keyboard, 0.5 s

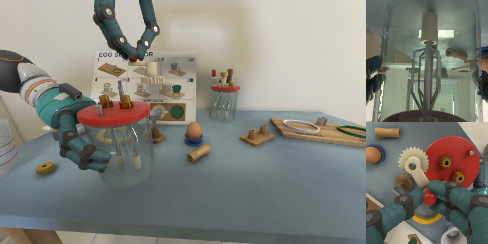R -88 -30 262, 0 100 -7, -70 -5 -72, 4, tips 0 -11 145, 12 9 146, -12 9 146. L -117 128 217, 84 51 -17, 20 0 98, 98, tips 0 60 146, 12 -55 147, -12 -55 147. Base. Head -6 22. Camera 198, 0 38 93, 100 0 0

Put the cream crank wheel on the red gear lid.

R> a53 r12 s3 e4 l1 x4 L> x15
